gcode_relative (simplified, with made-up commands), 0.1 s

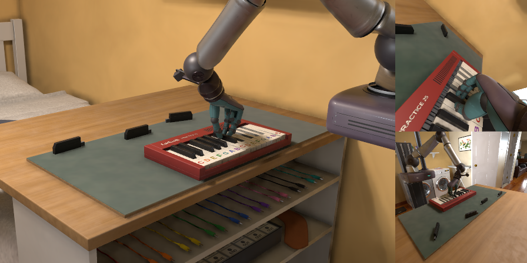R 468 127 56, -3 -2 -100, -1 -100 2, 14, tips 15 34 124, 24 62 125, 6 63 126, -10 42 56, -22 41 51. Base. Camera -355 1107 496, 65 -69 -32, -72 -69 3

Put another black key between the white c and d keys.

G91 G1 X-0.3 Y0.3 Z0.4 A0.0 B0.0 C0.0 S18.5
M100 (thumb) -0.1 -1.7 0.7
